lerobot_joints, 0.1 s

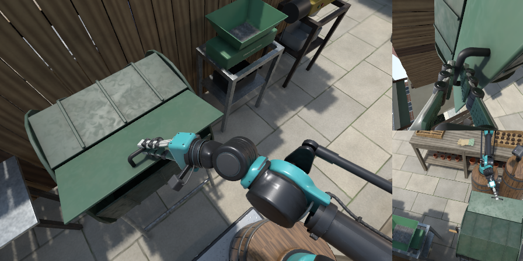R joints -101 -10 99 37 34 64, 5 558 1199, -49 75 -45, -1 -51 -86, 11. Camera -14 295 1693, 28 39 -88, 79 -61 -2
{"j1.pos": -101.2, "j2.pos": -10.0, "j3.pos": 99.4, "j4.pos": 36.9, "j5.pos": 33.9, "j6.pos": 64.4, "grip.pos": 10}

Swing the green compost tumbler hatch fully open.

{"j1.pos": -100.6, "j2.pos": -9.5, "j3.pos": 97.4, "j4.pos": 39.3, "j5.pos": 34.0, "j6.pos": 61.4, "grip.pos": 0}
